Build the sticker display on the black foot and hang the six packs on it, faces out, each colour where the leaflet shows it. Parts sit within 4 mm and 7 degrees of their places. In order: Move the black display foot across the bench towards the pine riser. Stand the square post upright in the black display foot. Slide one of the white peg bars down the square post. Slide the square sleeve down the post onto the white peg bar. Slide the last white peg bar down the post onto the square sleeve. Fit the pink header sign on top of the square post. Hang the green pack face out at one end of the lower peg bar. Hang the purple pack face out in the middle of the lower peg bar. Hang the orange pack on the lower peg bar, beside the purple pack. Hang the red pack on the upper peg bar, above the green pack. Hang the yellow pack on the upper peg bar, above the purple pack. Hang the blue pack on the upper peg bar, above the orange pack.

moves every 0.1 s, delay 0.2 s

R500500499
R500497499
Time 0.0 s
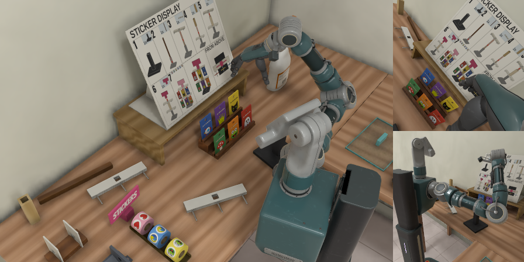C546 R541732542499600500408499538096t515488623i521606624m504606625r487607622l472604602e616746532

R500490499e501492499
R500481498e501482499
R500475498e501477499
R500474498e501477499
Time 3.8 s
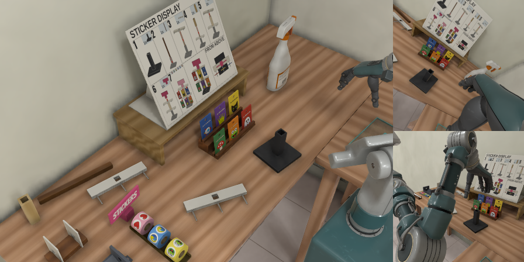C546 R619718505499600500429499571096t515488623i521606624m504606625r487600622l472603603e685733466

Rr502486464l503474455
Rl500497472
Rr500500498l500500493
Rt500503501i500494501m500497500r500501496l500501496
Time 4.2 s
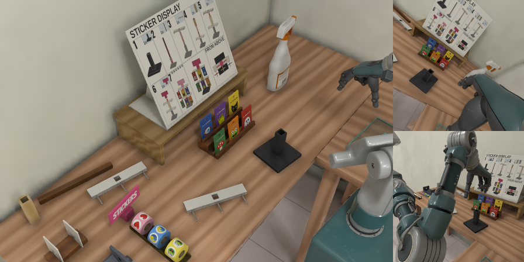C546 R619718504499600500429499571096t515488623i524605624m506606625r490540570l479538566e685733466

Rt500509501i500488501m500491500
R499498499t500511501i500486501m500488500r500500497
Rt500512500i500488500m500488500
Rt500511500i500489500m500488500
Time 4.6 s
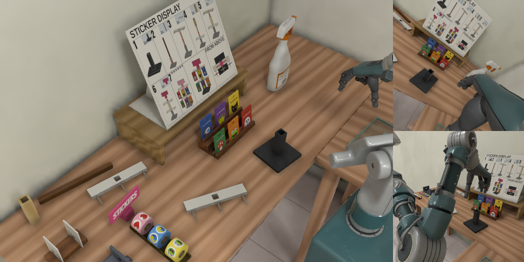C546 R619718505499600500429499571090t515494624i524596626m506601625r490541567l478539560e684732466

Rt500512500i500490500m500488500
Rt500507500i500496500m501490500
Rt500505500i500497500m501495500
Rt500501500i500499500m500499500
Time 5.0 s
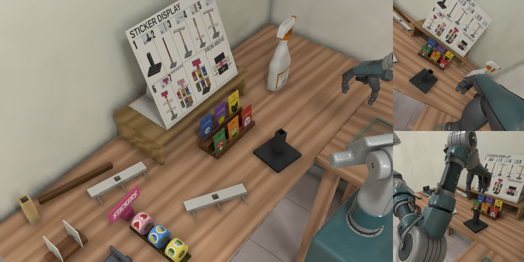C546 R619718505499600500429499571061t515508624i524583626m506585625r490540566l478539559e684732467

R499499498t500510499i500494499m500496499r500500499l501500499
R499499497t500502500i500499500m500499500r499500500l501500500
Rt500507500i500497500m500496500r500500499
Rt500498500i500503500m500501500r500500501
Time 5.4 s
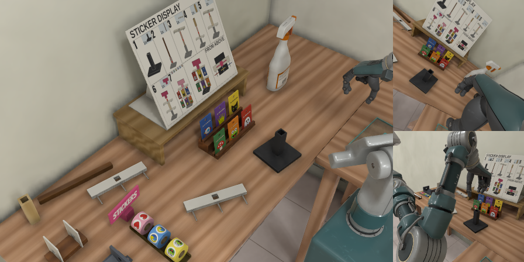C546 R619718504499600500429499571051t515514624i524579625m506581625r490540566l479539559e684732467

Rt500498500i500502500m500501500
hold
hold
R499500499
R497501500r500500499e499504501
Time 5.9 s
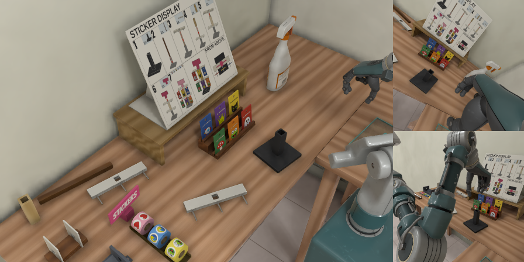C546 R619718504499600500429499571053t515513624i524581625m506581625r490540567l479539559e684732467

R496503501e498504502
R494504502499501501500e498505502
R493505503e499504501
R491505504499501501500e498503502
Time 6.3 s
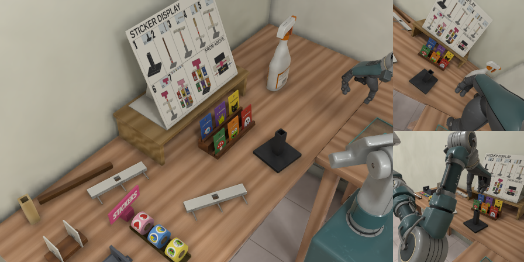C546 R618719505499600500429499571053t515513624i524581625m506581625r490540566l479539559e684733467

R490508504499501501500e498505502
R488509504499501501500e497506503
R487510505499501501500e496506504
R485509505499501501500e495504505
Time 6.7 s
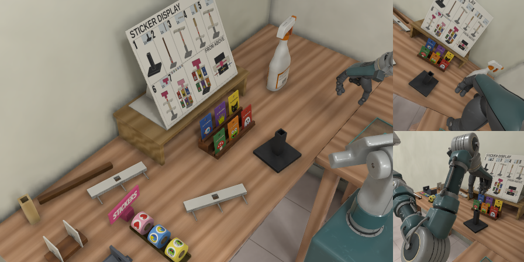C546 R614721507497600498431499572053t515513624i524581625m506581625r490540566l479539559e683734468

R484511505499501501500e495505505
R483511505499501501500e495505505
R482513506499501501500e495505505
R480513506499501501500e494504506
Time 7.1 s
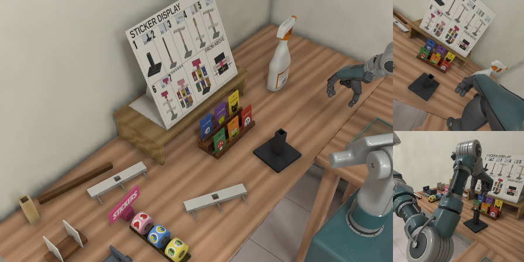C546 R608726509496600496431500573053t515513624i524581625m506581625r490540566l479539559e681735471

R479514505e493505507
R479513504499501501500e493505507
R479514503e492505507
R478514503e494504506
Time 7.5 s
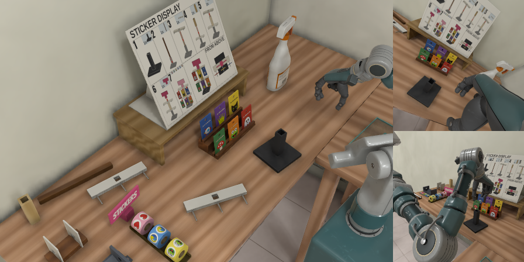C546 R600731512495600495432501574053t515513624i524581625m506581625r490540566l479539559e678736474

R478514503e492502507
R478514502e492503507
R478514501e492504507
R479515501e493502506
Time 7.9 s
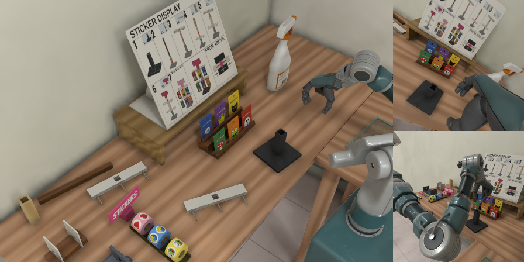C546 R591737514495600494433501574053t515513624i524581625m506581625r490540566l479539559e675736477

R480515501501501500500e493502506
R481515500e493502506
R481514499501501500500e493502506
R482514499501500499500e494502506
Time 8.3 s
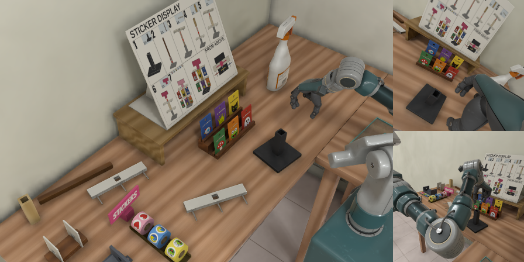C546 R582744515495600495434501575053t515513624i524581625m506581625r490540566l479539559e671735480

R483513499502500499500
R485514499e495501504
R486513499501501499500e496498504
R487513498501501499500e498495503
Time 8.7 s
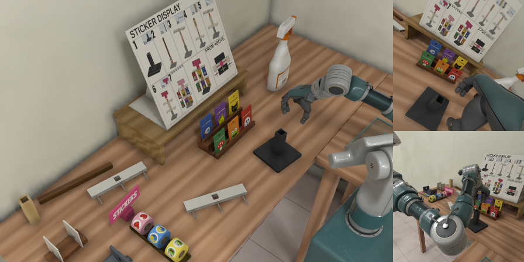C546 R576750515496600497434500575053t515513624i524581625m506581625r490540566l479539559e668735482

R489512498e499493502
R491512498502500499500e501493501
R493511499e499493501
R493510499e499493501
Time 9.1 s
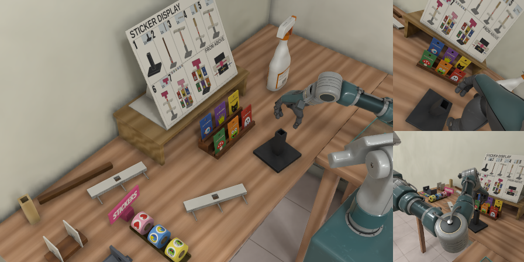C546 R572755515497600498435500576053t515513624i524581625m506581625r490540566l479539559e667734484

R494509498501500500500e501493500
R496508498e500493500
R497508498501501500500e502495499
R497507498e500496500
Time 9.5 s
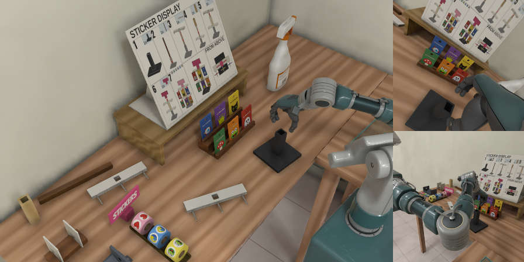C546 R569760515498600500435499576053t515513624i524581625m506581625r490540566l479539559e666732485

R497506498501500499500e502497500
R498505498e501497500
R499504498e502497499
R499503499e502497499
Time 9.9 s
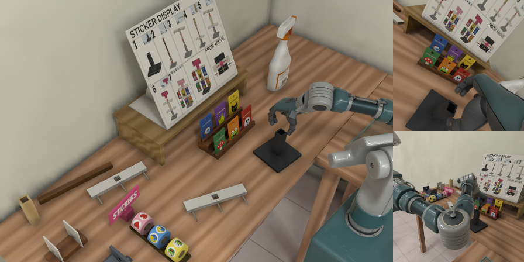C546 R568762515499600501435499576053t515513624i524581625m506581625r490540566l479539559e666731485

hold
hold
R500500498
hold
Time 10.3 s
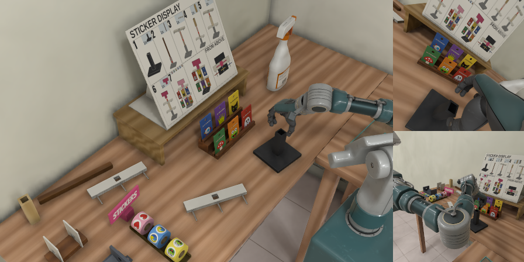C546 R568764515499600501435499576053t515513624i524581625m506581625r490540566l479539559e666730485

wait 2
R502509499501501500500t500505500i500495500m500496500
R503518500501502500500m500495500
R503522500t500505500i500495500m500495500
R501518500t500504500i500496500m500496500
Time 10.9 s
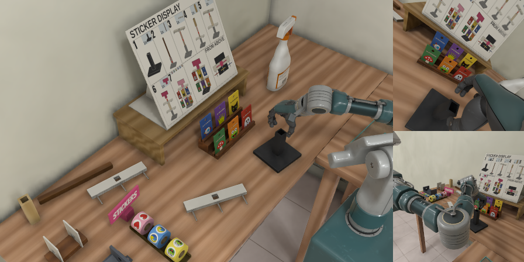C546 R569766515499600501436498577050t515515624i524579625m506579625r490540566l479539559e666730485

R500511499t500509499i499495499m500496499l500500499
Rt500501500i500498500m500498500l500499500
Rt500505499i500496499m500497499l500499500
Rt500497501i500501501m500500501l500500501
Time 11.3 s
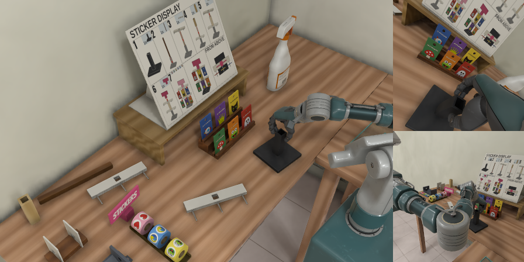C546 R569773516499600501436498577036t515522624i523573625m506574625r490540566l479539559e667730484

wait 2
Rt500505500i500494500m500495500
hold
Rt500506500i500493500m500495500
Rt500505500i500494500m500495500
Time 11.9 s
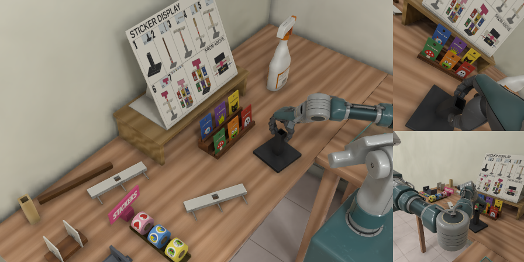C546 R569773516499600502436498577037t515520625i523572626m506573625r490540566l479539560e667730484

Rt500499500i500494500m500495500
Rt500499500i500499500m500495500
Rt501515496i499492497m500495497r500500499l500500499
Rt503530490i498486495m499490495r500500497l501500497
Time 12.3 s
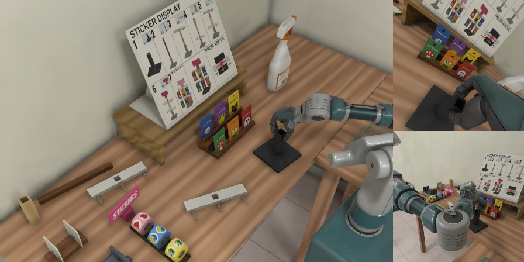C546 R569772516499600502436498577027t515525625i524566626m506567626r490540566l479539560e667730484

Rt504539484i497481493m499485492
Rr500500497
R496494498t504536485m499484493r500500497l501500497
R490486496499499500500i498480493
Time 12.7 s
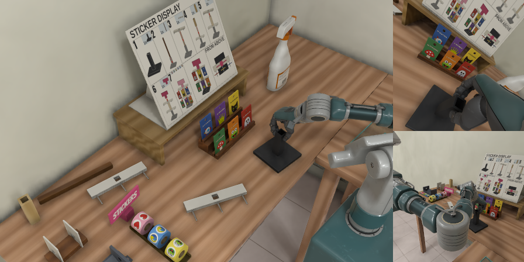C546 R569773516499600501436498577023t515527624i523565626m506565625r490540563l479539557e667730484

R478476491499498501500r500500497
R468467484498496502500r500500497l500500498
R461460477497496502500
R460460474497496502500
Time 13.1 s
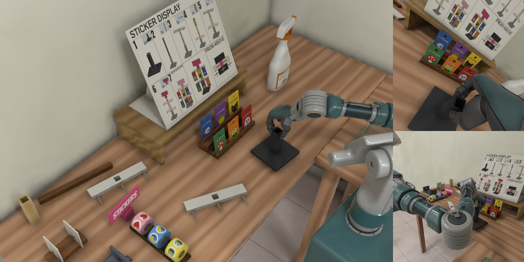C546 R564768514499600500435499576023t515527624i523565626m506565625r490540560l479539555e663733486

R460464472498497502500r500501498l500501498e453507520
R460471471498498501500e450503518
R458477471499498501500e445502515
R454484472r499502499l500501499e442503512
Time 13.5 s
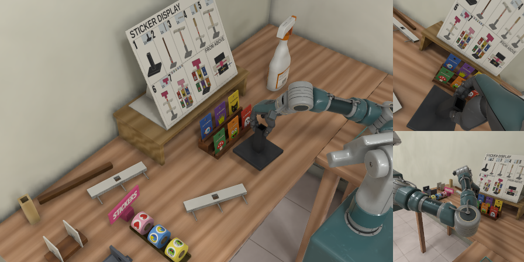C546 R545753501496600495431501572023t514527624i523565626m506565625r491540557l479540552e640738496

R450492474e441503508
R449500478500501500500e445504504
R450509484e449506499
R451517490501502499500e454508496
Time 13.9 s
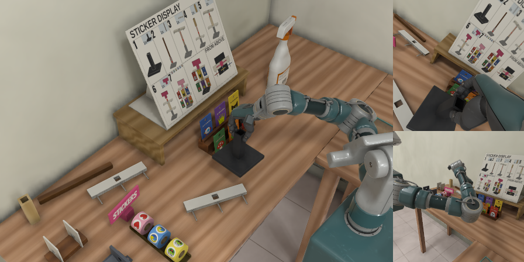C546 R528750492496600495430501572023t514527624i523565626m506565625r490542556l478541551e621739499

R452523495502503499500e457509493
R452526499503504499500e460509491
R455527502504504499500e465509490
R459527504504504499500e468509489
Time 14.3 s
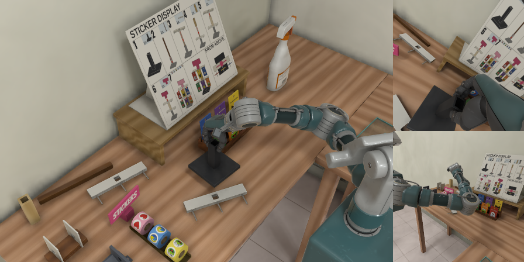C546 R506760489498600497433501574023t514527624i523565626m506565625r490542556l478541551e597743496

R469523503503503499500e475508490
R483518502e488507494
R495509500e498505498
R501502500e501502500
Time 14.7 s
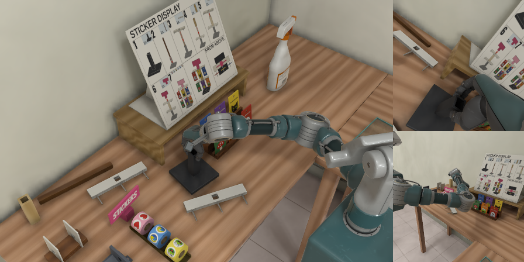C546 R493770490500600500436500577023t514527624i523565626m506565625r490542556l478541551e587746493

hold
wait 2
R500501499t502519495i499490497m500492497
Rt500501500i500500501m500500501
R500501499t500499500i500501500m500501500
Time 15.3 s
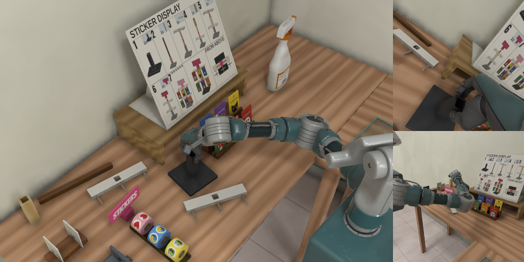C546 R492772491499600501436499577023t514527624i523565626m506565625r490542556l478541551e587747492

Rt500499500i500502500m500502500
Rt500499499i500502499m500502499
Rt500498500i500503500m500503500
Rt500493500i500508500m500508500r500499504l500500502
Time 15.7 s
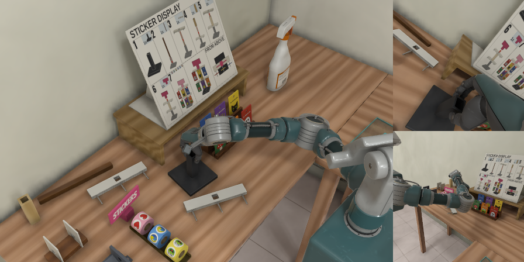C546 R492773491499600501436499577028t514524625i524566626m506567625r490542556l478541551e586747492

R500500498t501490500i500511500m500511500l500499503
Rt501493500m500508500r500497504l501497504
Rr500499505l501499505
hold
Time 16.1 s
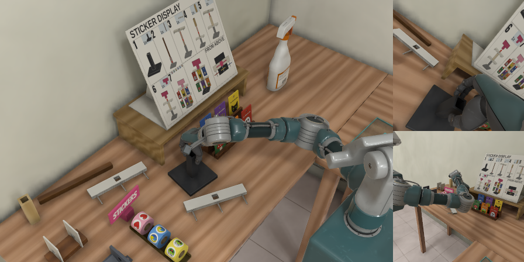C546 R492773491499600500436499577045t515516624i524576626m506576625r490541560l478540553e586747492

R500491498501500500500r500501503
R500479498r500500502l500500502
R500466498r500500502
R500459498
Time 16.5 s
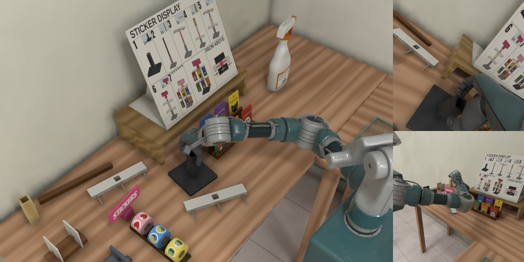C546 R492772491499600501436499577049t515515624i524579626m506578625r490540564l479540558e586747492

R500463498l500500501
R500472498
R500484499e498489501
R500493499
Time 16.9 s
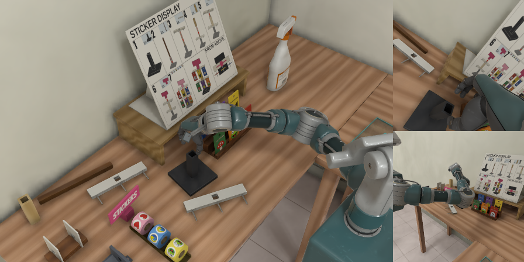C546 R492757490499600501436499577049t515515624i524579626m506578625r490540566l478539559e583739492

hold
hold
hold
hold
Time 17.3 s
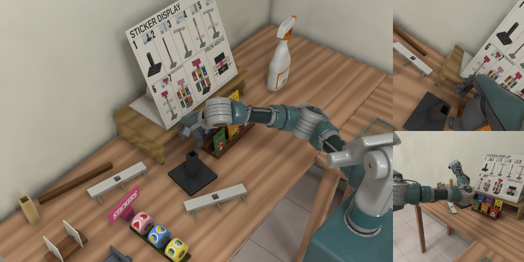C546 R492754490499600501436499577049t515515624i524579626m506578625r490540566l478539560e583737493

B504504504
B512513512
B523524522
B532535531
B538543538
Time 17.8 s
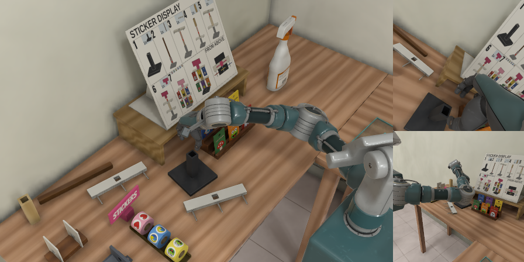C546 R487753488498600501435498576049t515515624i524579626m506578625r490540566l478539560e573737492

B541548542
B542549544
B540546542
B536541537
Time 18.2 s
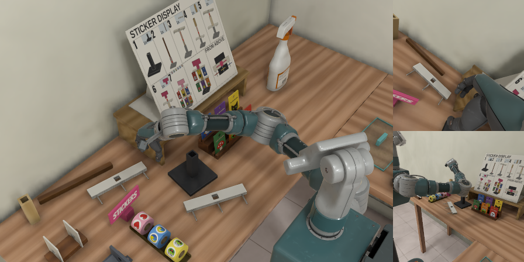C546 R451754473499600501427499568049t515515624i524579626m506578625r490540566l478539560e535737486

B529533530
B521523521
B511512511
hold
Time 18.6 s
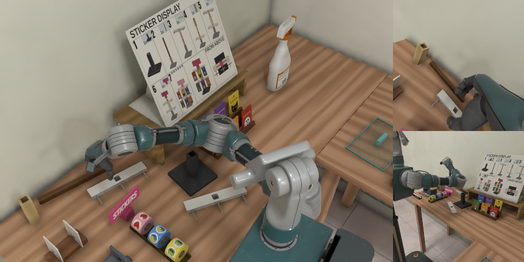C546 R423754458499600501421499561049t515515624i524579626m506578625r490540566l478539560e511737480

hold
hold
hold
hold
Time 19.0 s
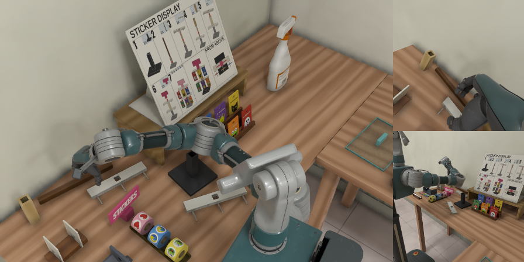C546 R418754454499600501420498560049t515515624i524579626m506578625r490540566l478539560e505737478

hold
hold
hold
R500501500t500501500i500499500
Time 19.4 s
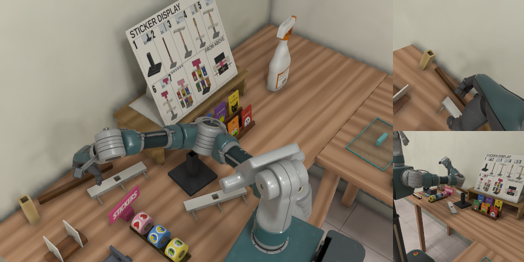C546 R418754454499600501420499560049t515515624i524579626m506578625r490540566l478539560e505737478

R493509507500503498500t500503500i500498500m500499500
R484518516500507495500t500511499i500494499m500495499r500500499l501500499
R476527525501510493500t500503500i500498500m500498500r500501500l501500500
R471531530502511493500t500499500r500500501
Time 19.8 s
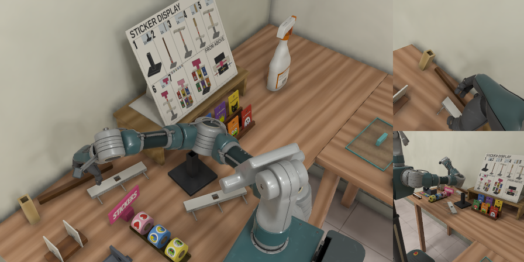C546 R416756456501600501421500562046t515516624i524577626m506578625r490540566l478539560e503738476

R470534532503511495500t500496500r500500501
R470535532504511497500
R471536530504510499500
R472536528505509501500
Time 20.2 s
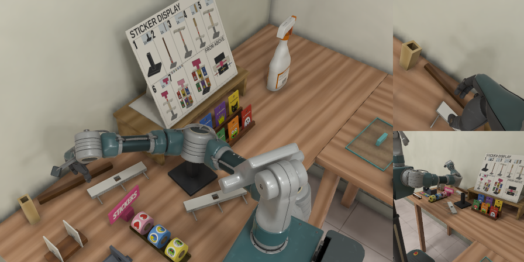C546 R406767467509600501431506572043t515518624i524576626m506576625r490540566l479539560e497739470

R478531523505507502500
R484523516504505502500
R492511508503502502500
hold
